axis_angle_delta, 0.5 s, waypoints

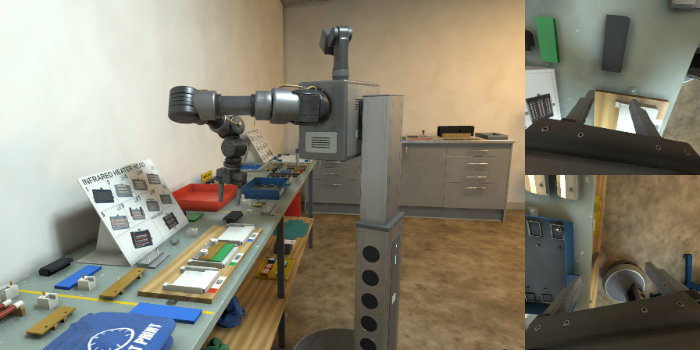R 411 -443 147, 0 0 -100, -75 -66 0, 110. L 385 273 107, 14 3 -99, -96 -23 -14, 62. Base. Camera -498 1322 461, 56 -81 -18, -83 -56 -2

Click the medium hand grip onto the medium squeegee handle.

right position: 0.0 0.1 0.1; rotation: 0.89 0.44 0.14 0.4
left position: 4.5 -8.0 -3.6; rotation: 0.13 -0.52 0.85 5.5
base: 0.0 0.0 0.1
